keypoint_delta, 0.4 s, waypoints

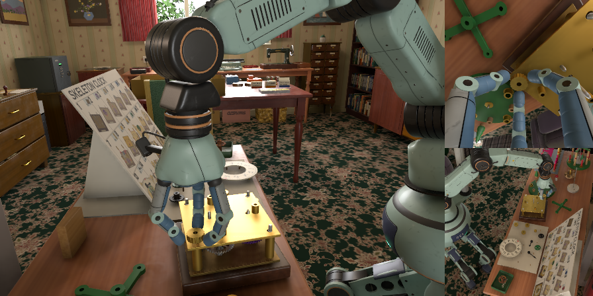R -45 264 391, 0 100 -1, 90 0 44, 31, tips 0 -23 146, 20 12 147, -20 12 146. Base. Camera 360, -1 33 94, 100 2 0

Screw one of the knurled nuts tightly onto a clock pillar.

R500500500508499507493500494t500504500i495497500m504498500
